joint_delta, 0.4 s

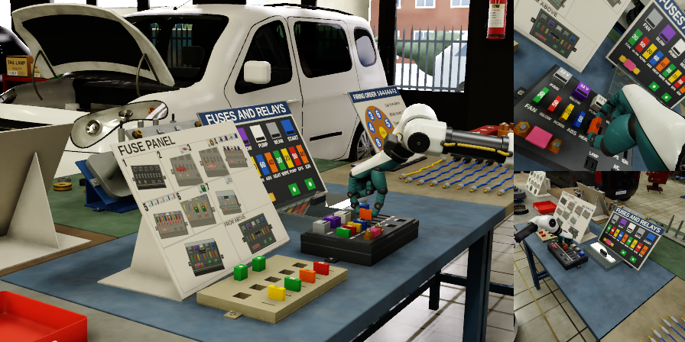R joints 12 53 84 36 -64 26, 474 -596 82, 0 0 -100, 88 -48 0, 14, tips 15 26 124, 15 65 125, 7 45 62, -10 43 56, -22 42 51. Torso joints 398. Base. Camera 590 918 457, 8 -98 -19, -100 -8 1

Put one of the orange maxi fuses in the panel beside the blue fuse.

R513482484482497480486t501518495i503482494m500500500r500500500l501499500 B500500500
